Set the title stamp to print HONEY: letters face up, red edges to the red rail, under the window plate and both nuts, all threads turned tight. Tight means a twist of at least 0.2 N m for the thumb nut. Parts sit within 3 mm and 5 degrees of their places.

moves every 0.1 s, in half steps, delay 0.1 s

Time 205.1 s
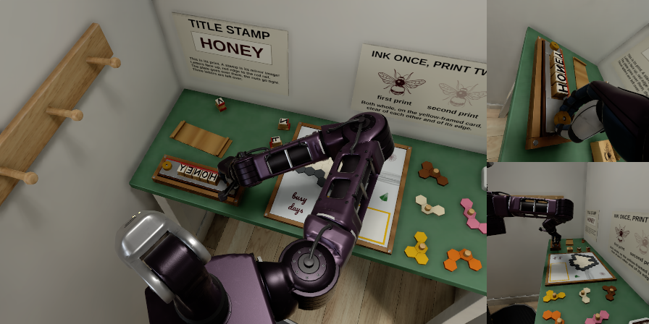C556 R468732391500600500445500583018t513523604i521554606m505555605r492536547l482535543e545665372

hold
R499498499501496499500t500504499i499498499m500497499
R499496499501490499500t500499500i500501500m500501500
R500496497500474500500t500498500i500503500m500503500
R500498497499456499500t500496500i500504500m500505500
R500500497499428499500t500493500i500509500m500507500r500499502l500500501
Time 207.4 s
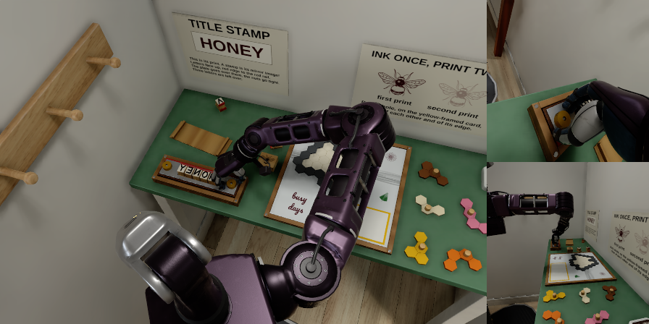C556 R468732391500600500401500485034t513516604i520563606m505563606r492534555l483533550e544658372

R499500499500502500500t500505500i500494500
Rt500506500i500494500m500494500
R499500499500504500500t500506500i500494500m500494500
R499498499500508500500t500505500i500494500m500494500
R500498497500522500500t500504499i500497499m500498499
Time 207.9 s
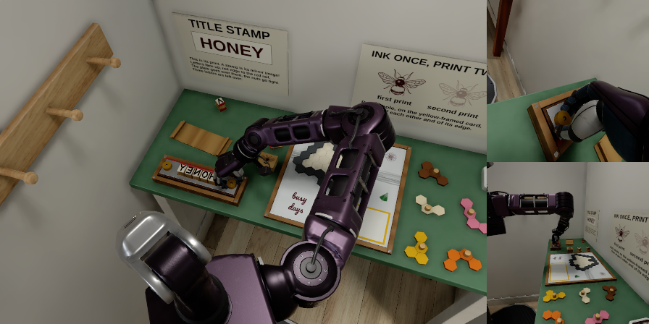C556 R468732391500600500401500487021t513522605i520555606m505555606r492534555l483533550e544658372

R500500497501538499500t501511496i499495498m500495497r500500499l500500498e509482495
R500500497501550499500t502519494i499491497m500491496r500500497e510482493
R500500497500556500500t502519493i498490496m500489495e514500492
R497498497499558501500t502519494i498489497l500500498e524524488
R499498499500560500500m499488495r500500498
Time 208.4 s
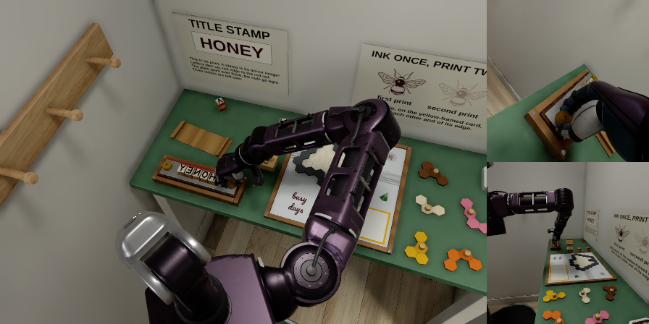C556 R468732391501600501401501513017t513524604i520554605m505555606r492534553l482533549e546655371

R499498499500562500500r500500498l501500498
R500498500500562500500r500500498l501500498
R500498500501562501500
R500498500503560500500t504519494r499500498l500500498
R500498500503554500500
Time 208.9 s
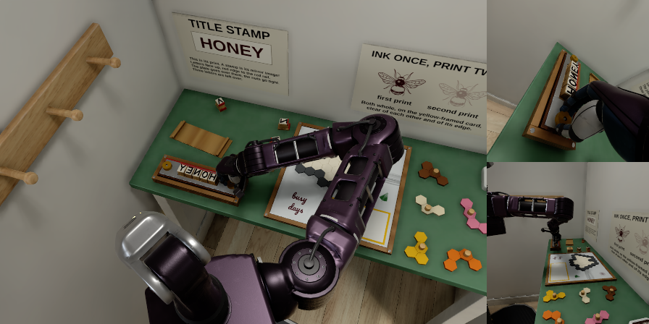C556 R468732391500600500422500563017t512524604i520553606m504555605r492534550l483533546e550665369

R500498500500544500500
R500498500500528500500r500501498l500501498
hold
hold
Rt506519493r500501499l500501499
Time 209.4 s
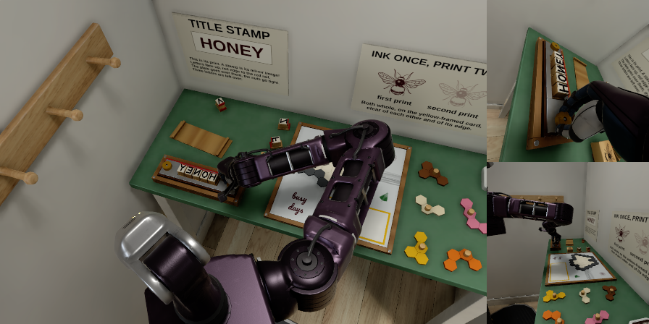C556 R468732391500600500445500583017t511524604i520552606m505555606r492534548l482534544e547669370

hold
R501498499500498500500t503510498i499495499m500494498
R501498499500494500500t499500500i500499500m500499500r500499500l500499500
R501496499499482499500t500498500i500502500m500502500e506484497
R501498499500466497500t500496500i500504500m500504500
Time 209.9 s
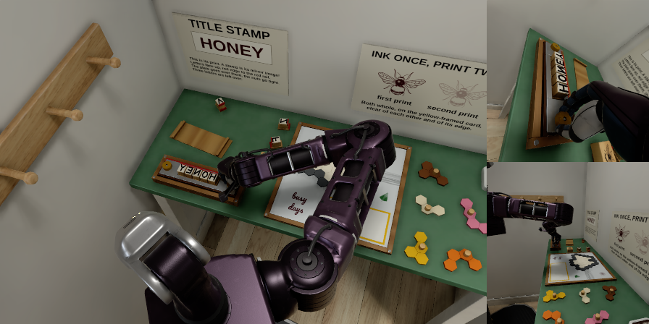C556 R468732391499600501444499583018t511523604i520553606m505555606r492535547l482535543e547669370

R501498499499444499500t501491500i500511499m500509499r500500502l500500501
R500502497499422499500i500511499m500507500r500501504l501499503
R497500497499412501500t501495500i499508499r500500504l501499505
R496498498499420501500t501499500i499502500
R497496500501432501500i500499500m501500500r500499505e468432516
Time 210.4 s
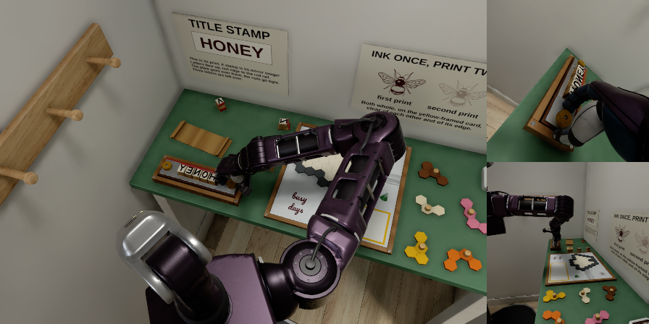C556 R469732390501600500408501540037t512514605i520565605m505564606r492534551l482533546e550662369

R497496503501440501500e480470511
R498498504503444500500i500499500l500500502
R499500499499446501500
R499498496499456501500
R497498494499474501500l500500501
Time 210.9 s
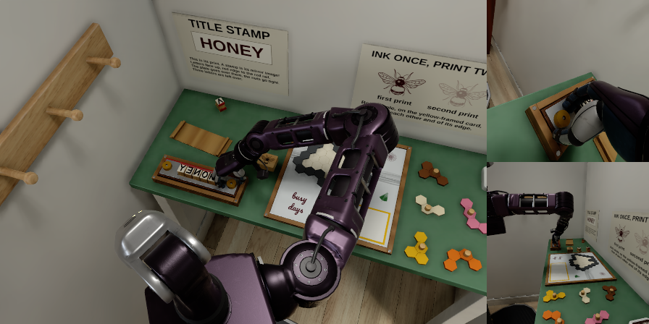C556 R468732391500600500400500492036t512515605i520564605m506564606r492534555l482533549e546658372

R497500497
hold
hold
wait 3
R499500499501500499500
hold
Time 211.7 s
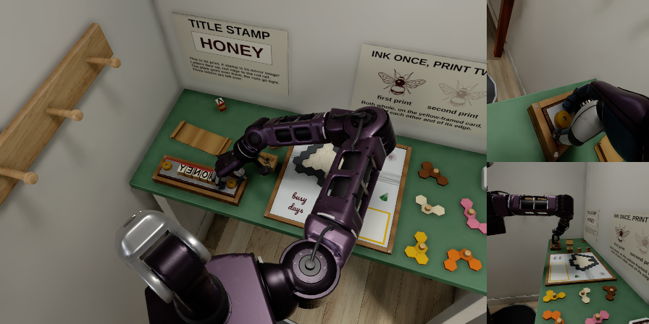C556 R468732391500600500401500485036t512515605i520564605m506564606r492534555l482533550e546661372

hold
Rt500504500i500497500m500496500
R500498497t500505500i500495500m500494500
R500498497500502500500t500505500
Rt500505500i500495500m500494500
R499500499500504500500t500505500i500495500m500494500
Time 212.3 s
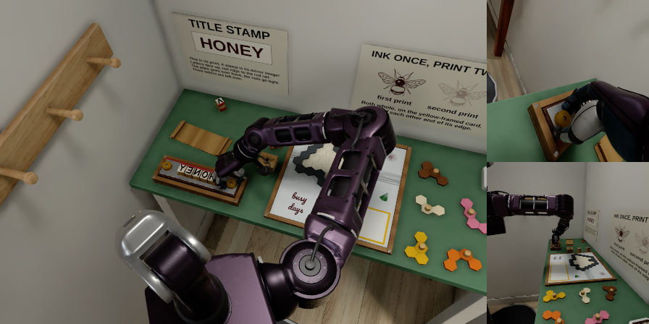C556 R469732391500600500401500485027t512519605i520560605m506559606r492534555l482533550e546660372

R499500499500508500500t500505500m500494500
R499498499500522500500t500505500i500495500m500499499
R499500499500538500500t500500499i500495500
R499500499500550500500t501507498i500497499m499494498e509480495
R500500497500556500500t502514496i499495498m499490497r500500498l500500498e516502491
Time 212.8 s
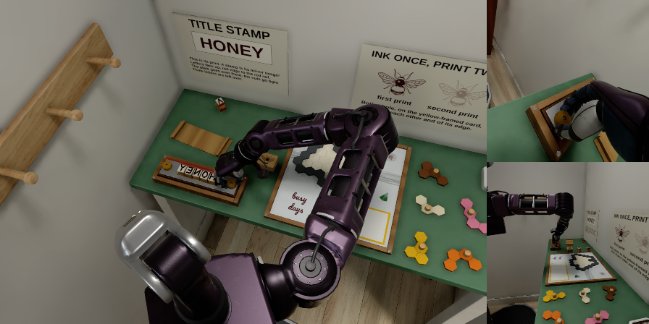C556 R468732391500600500400500499020t512522605i520555606m506556606r492534555l482533550e546658371

R500500497500558500500t502516496i499495498m499490497l501500498e524528488
R500500500500560500500t502513496r500500497
R500498500500562500500t504514496i499495499m500488496l501501498
R500498503501562499500t506516495i498494498m499486495r500500498
R499498501501562499500t507517494i498492497m500486494r500500498l500500498
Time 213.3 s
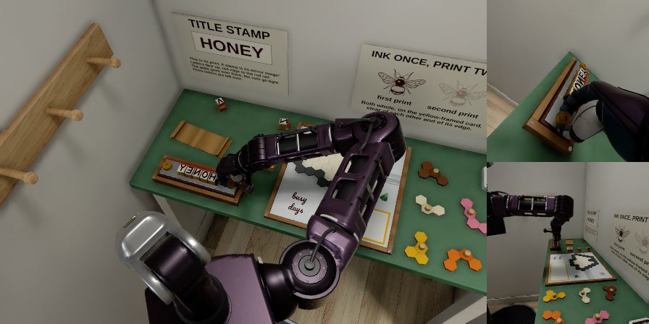C556 R468732391500600500411501545017t509525604i521553605m505556606r492534553l483533548e550663369

R500498503501560501500t508517495r500500498l500500498
R499498499501554501500m500489495r500500498
R499498499500546500500t508518494i498491497m499490496r500500498l500500498e481514509
R497498497500528500500
hold
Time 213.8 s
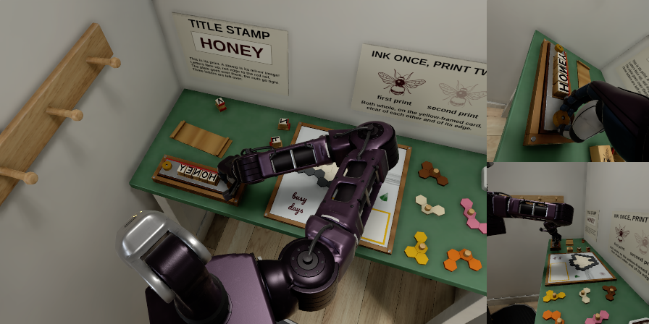C556 R469732391500600500438500578016t509525604i521554605m506553605r492533550l482533545e548670370

Rt511518494r500501499l500501499
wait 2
Rt511518494i497490497m500492497r499501499l500501499
Rt509514496i498492498m500494498
R497498497501498499500t503505499i499497499m500498499r500500499
R497498497501492499500t500499500i500501500m500501500r501499501l500499501
R497498497500476500500t500497500i500503500m500503500
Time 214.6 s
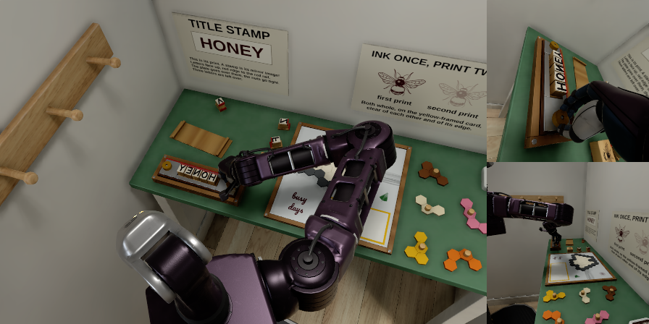C556 R469732391500600500444500583016t509524604i521555605m505552605r492535548l482535543e547670370

R499498496499456499500t500495500i500505500m500505500r500500501
R500500494499428499500t503492500i500509500m500511499r500500502l500500501
R499500496499408499500i500506500m500509500r499501504l501498502e501436504
R500498500499410501500t503496500i499503500m500505500r499500504l501499504
R498496504500426503500l500500503
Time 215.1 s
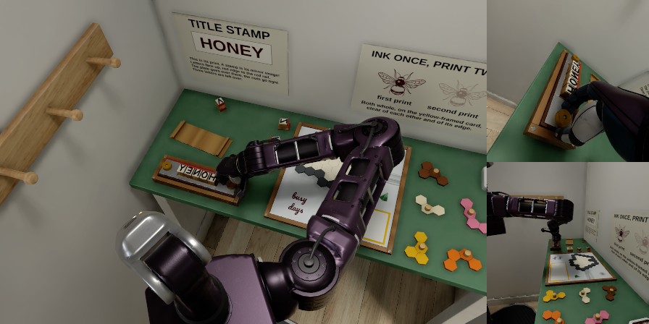C556 R469732390501600499413501550033t510516604i521563605m505562605r492534550l482534545e550663369

R498498504501436501500r500500502l500500503e487490507
R499498501501440501500r500500502
R500500497500442500500l500499502
R499500496499454501500r500500502
R496500496500474500500l500500501
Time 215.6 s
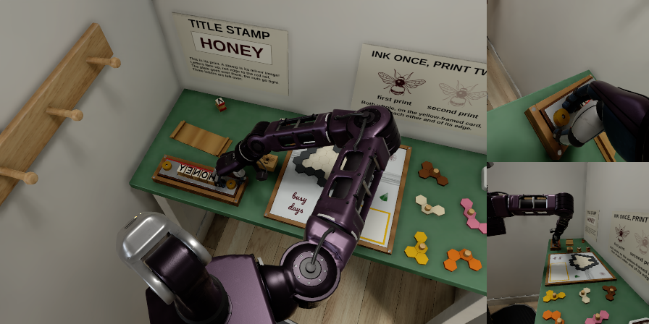C556 R469732391500600500400500497035t512515604i520563605m505563605r492534554l482533549e547660371

hold
hold
R500500497500500500500
hold
hold
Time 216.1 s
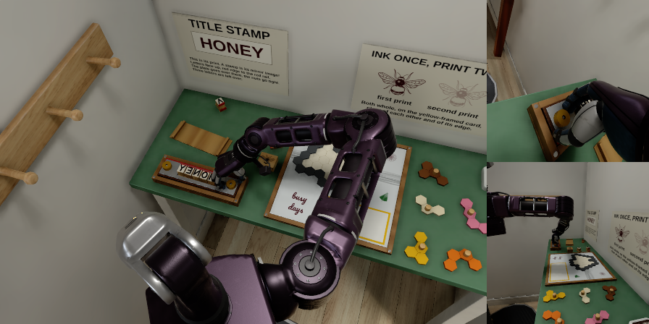C556 R468732391500600500401500485035t512515604i520563605m505563605r492534556l482532550e546662371

R497498497t501503500i500497500m500496500
R497498494t501505500i500496500m500495500
Ri500496500m500495500
R499500496500502500500t500504500i500496500m500495500
R499500499500506500500t500503500i500496500m500495500
R499500499500510500500t500503500i500496500m500495500
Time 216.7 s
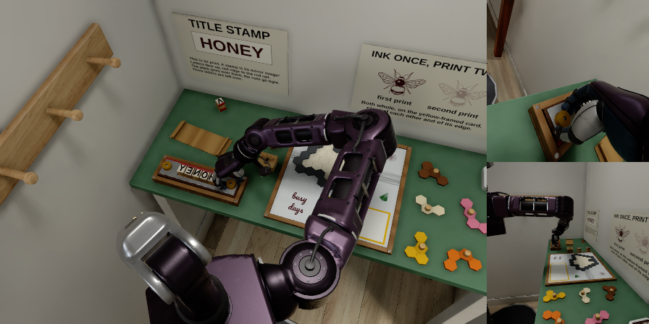C556 R468732390500600500401500485026t513519604i520559605m505558605r492534556l482532550e546662371

R499500499500522500500t500503500i500496500m500500499
R499500499501536499500t500504500i500496500m500501499
R500500497501548499500t500503500i500499500m500496499e507476496
R500498497500556500500t501509498i499496499m500492498r500500498l501501498e514498492
R500500497500560500500t502512497i499494498m499491498
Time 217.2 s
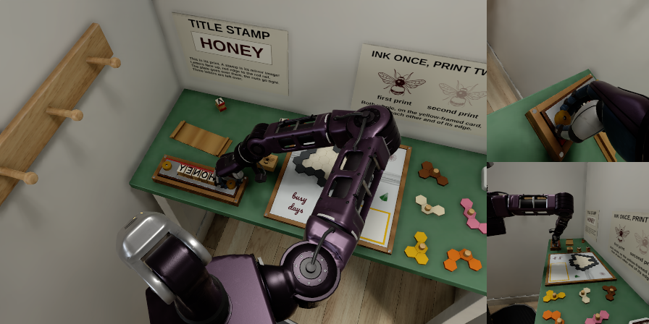C556 R468732391501600501400501508021t512522604i520555606m505556605r492534556l482532550e547658371

R499500499500560500500t502513496i499493498m499491497r500500497
R500500500500560500500t503513496m499490496l500500498
R500500500500562500500t504515495i499494498m500488495r500500498
R501498501500562500500t506516495r500500498l500500498
R501498501501560501500m499486495r500500498l500500498
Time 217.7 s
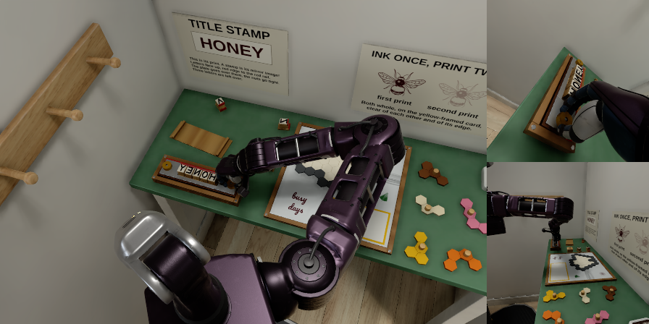C556 R468732390500600500416501554017t509525604i520552605m506557606r492534552l482533547e550665369

R501498501503554500500t508515495r500500498
R501498501501546499500
R501498501500530500500t511515495m498486494r500500498l500501498
hold
hold
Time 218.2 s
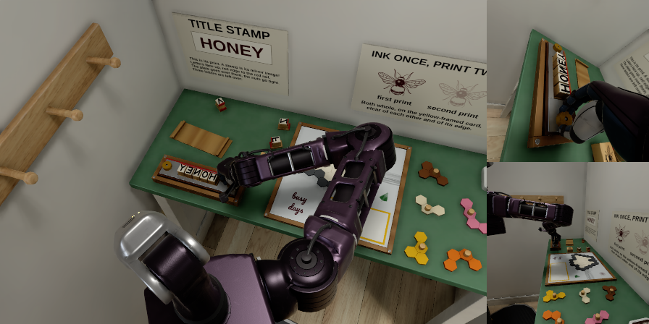C556 R468732390500600500443500582016t507525603i521552605m506557606r492534550l482533545e548671370

Rt513515495i497495498r500501498l500501499
hold
R501498501500500497500t507508498i498497499m500493497r500500499
R501498501500496497500t499500500i500499500m501500500r500499501l500499501e500488503
R501498501500484497500t496498500i501502500m500502500
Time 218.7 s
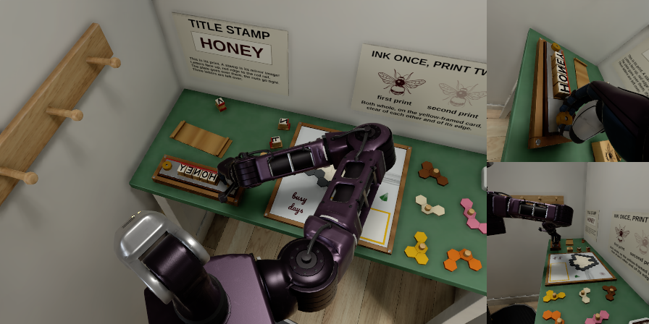C556 R468732390499600500444500583017t511525604i521552605m504557606r492535547l482535543e548671370

R503498500500468500500t494495500i501504500m500504500
R503498500499444499500t497491500i500511500m500509500r500500502l500500501
R501500499499416499500t502491500i499512500m500507499r500500503l501499502e513452496
R497498497499404499500i498512500m501504499r500499503l501499504
R497496500500414503500t503497501i499504501r500500505l500500503
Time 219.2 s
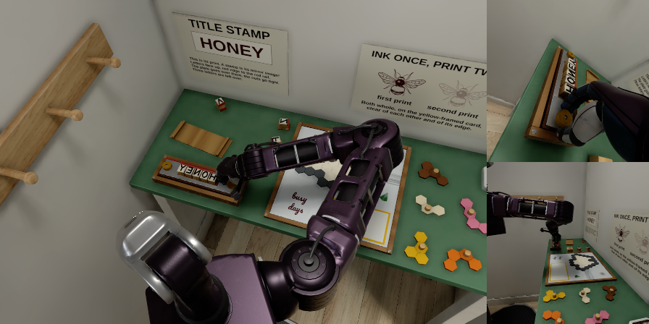C556 R469732390501600500424501565030t508519604i522559605m505563606r492534549l481534544e550665369

R497496503501428501500i499499500l500500502
R497498506501436501500t502500500l500500501e490504507
R496498501501440501500t501500500i500498500l501499502
R497500497499448501500t501500500r500500501
R497498497499466501500
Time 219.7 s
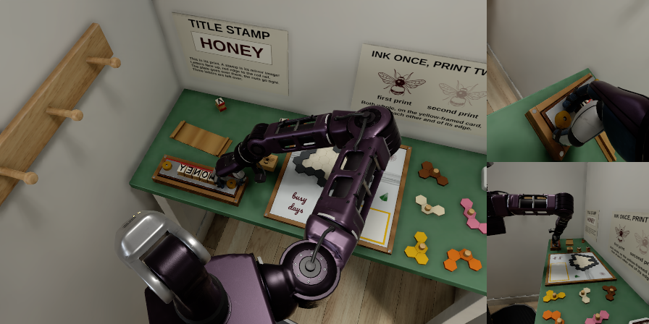C556 R468732391501600500400501500038t512514604i520565605m506565605r492534555l482533548e547660371

Rl500500501
hold
hold
R500500500t500505500i500495500m500496500
R499500501501500499500
R499500501t500505500i500495500m500496500
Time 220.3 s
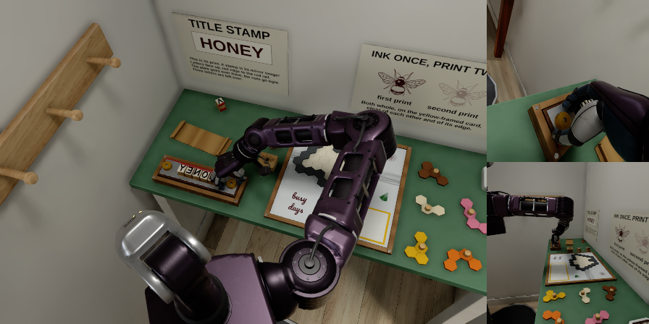C556 R468732391500600500401500485037t512514605i520564605m506565605r492534556l482532550e546663371

R497500500501502499500t500505500i500495500m500496500
R499500499500504500500t500504500i500495500m500496500
R500498497501510501500t500504500i500495500m500496500
R500498497501522501500t500505500i500495500m500496500
R499498499500536500500t500505500i500498500m500496501
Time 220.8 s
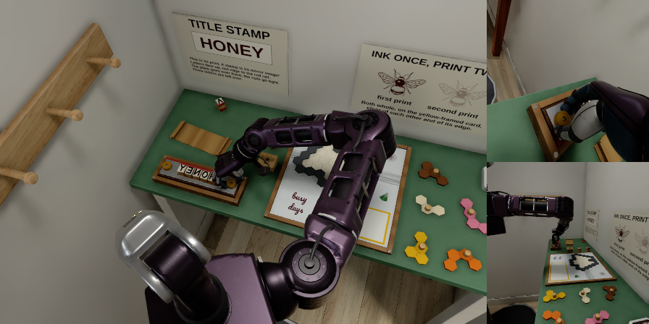C556 R468732391500600500401500488023t512521605i520556605m505558605r492534556l482532550e546662371

R499500499501550499500t501500500i499499500m500496501
R499500499500556500500m500495500
R499500496500558500500t501507499i499495499m500498499
R499500496499560501500t502516496i499491498m499496497r500500498l500501498
R499500499500562500500t502523493i499489497m499492496l501500498
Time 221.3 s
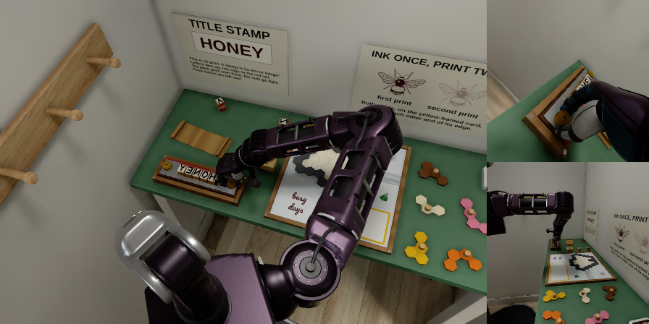C556 R468732391501600500404501527020t512521605i520555606m506555606r492534556l482532550e548658370

R499498499500562500500m499490495r500500497
R499498501503560500500t503514496i499493498m500492497l501500498e497530500
R499498501503560500500t506514496r500500498l500500498
R500498503501554501500t508516495i498493498m500490496r500500498l500500498
R499498501501546501500t508518494i497492497m499489495r500500498l500500498
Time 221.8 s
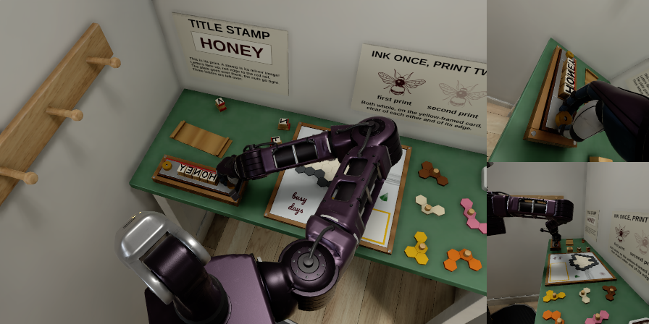C556 R468732391501600500425500566017t508525604i521552606m505556605r492534553l483533547e549666369

R500498503500528500500t509520493i497491497m499488495r500500498
Rt511519494r500500498l500500498
Rr500500498l500501498
Rt513519493
hold
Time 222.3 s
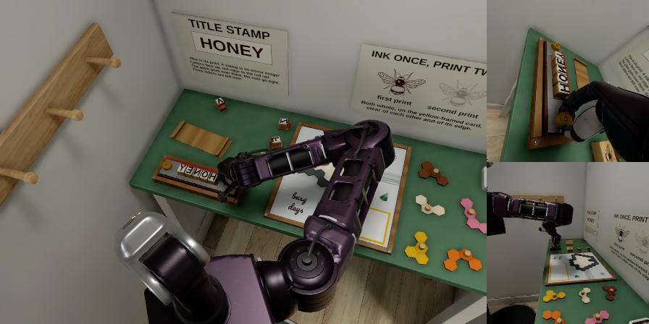C556 R468732390500600500444500583015t506525604i521551605m505556605r492533549l482534543e547669370

R501498501500502500500t507510498i498496499m500494498
R501498501499502501500t499500500i500499500m500499500r500500501l500499501
R501498501497502503500t500498500i500502500m500502500
Rt500496500i500504500m500504500
R500488500500500500500t502490500i500511499m500511499r500500501l500500501
R499470499t504483500i498521499m500515500r500500502l500500502
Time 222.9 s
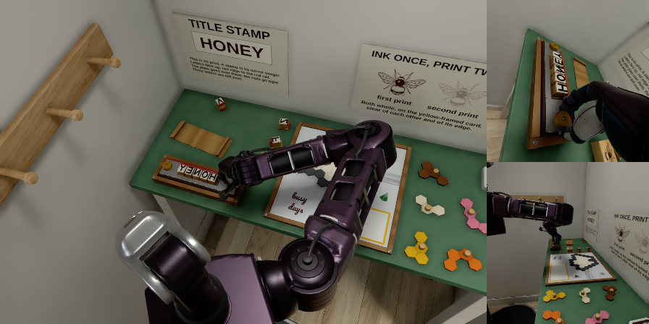C556 R468732391498600499445500584022t506522604i522555606m505559605r492533550l482533544e548669370

R497446491502500496500t505486500i498518499m500511500r499501504l500499503
R499426484t504492500i498509500e501454501
R498412472t503498500i499500500l500501503e506446500
R500406456r500500502l500501503
R500416450
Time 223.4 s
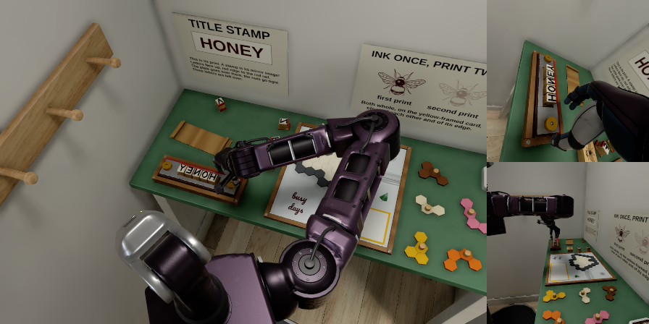C556 R468716388500600500445500584051t511507604i520572605m505571605r491534554l482533548e548661370

R500434459e502458496
R499458476r500500501e502460496
R498482489e499480499
Re501492499
hold
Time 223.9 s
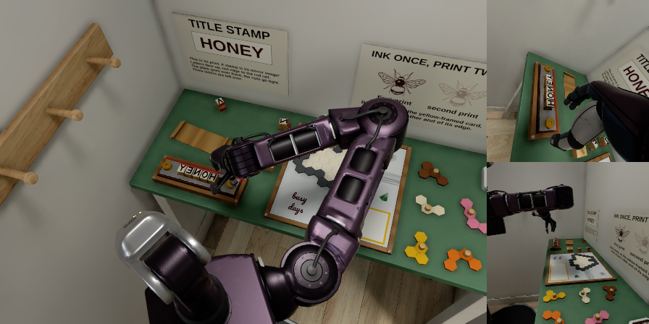C556 R469704381500600500445500584051t512508604i520571605m505571605r492534555l482533550e549652369

hold
hold
hold
hold
hold
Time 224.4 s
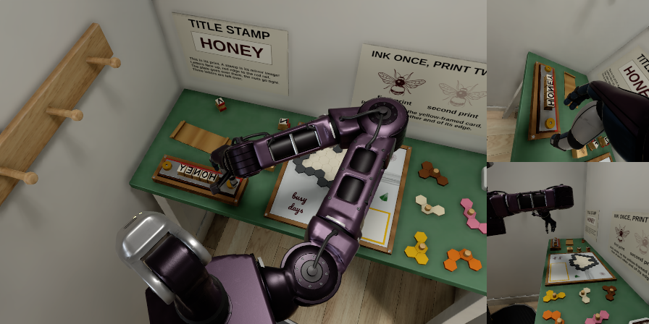C556 R469704381500600500445500583051t512508604i520571605m505571605r492534555l482533550e549652369

hold
hold
hold
hold
hold
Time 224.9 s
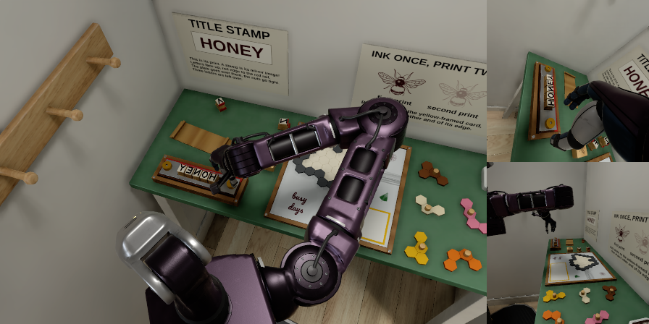C556 R469704381500600500445500583051t512508604i520571605m505571605r492534555l482533550e549652369

done
